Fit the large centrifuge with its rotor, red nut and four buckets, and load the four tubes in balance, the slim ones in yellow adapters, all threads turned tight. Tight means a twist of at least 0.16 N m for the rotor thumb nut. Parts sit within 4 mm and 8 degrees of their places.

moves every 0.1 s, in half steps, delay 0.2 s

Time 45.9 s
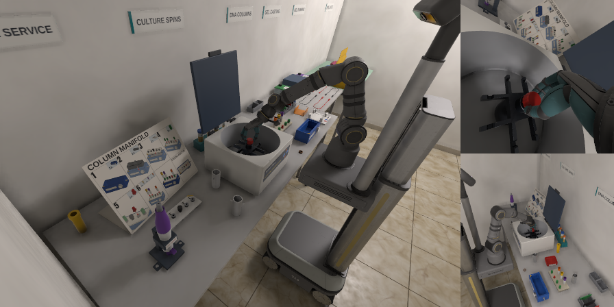C537 R533650474500600498401499485027t513518605i518558606m503557605e620559462

R499500504498568501500
R499500504499578498500e484518409
R497498505501594498500
R497496505501608498500
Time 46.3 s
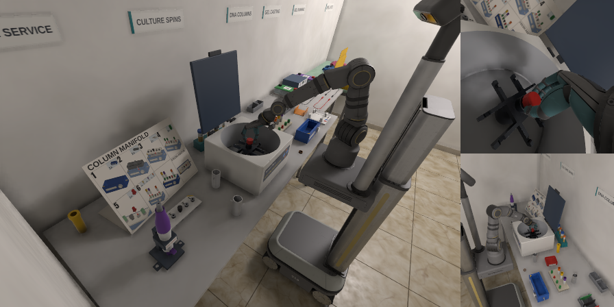C537 R533650475500600498406500533027t513518605i518558606m503557605e621559453

R497496505502620499500
R500496506500628500500t502519495m501497499
R499496504499632498500
R501498504499634496500
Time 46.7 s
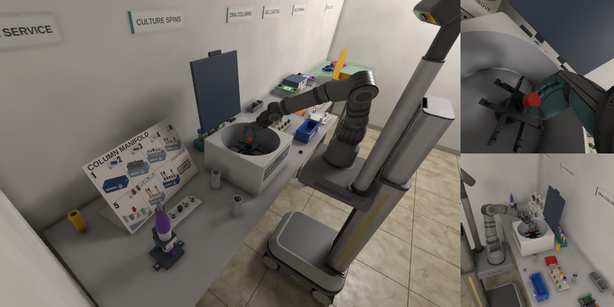C537 R533650475500600498441501581027t512517605i518557606m503557604e616566432

R501498504499634496500
R503498503497634497500
R502498501497632497500
R502498501497628497500t506520495i499490497m500496499
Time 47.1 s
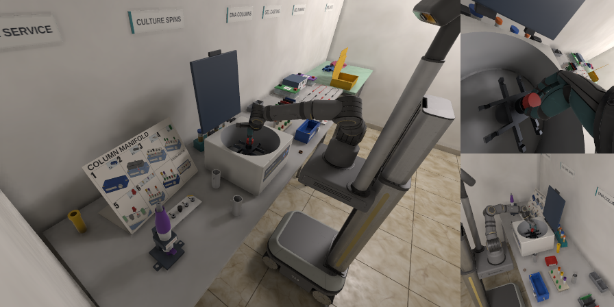C537 R533649475499600499517501599027t510517605i518556606m504557605e602582421

R502498501497618497500
R502498501495592497500
R502498501495556497500
hold
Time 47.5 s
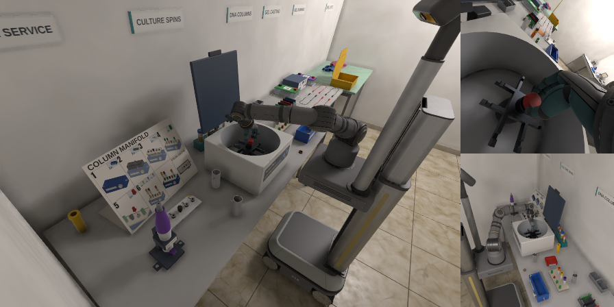C537 R533649475499600500580501559027t510518605i517557606m503558605e587594430

Rt506518495i500488496
hold
hold
Rt503510498i499493498m500497499
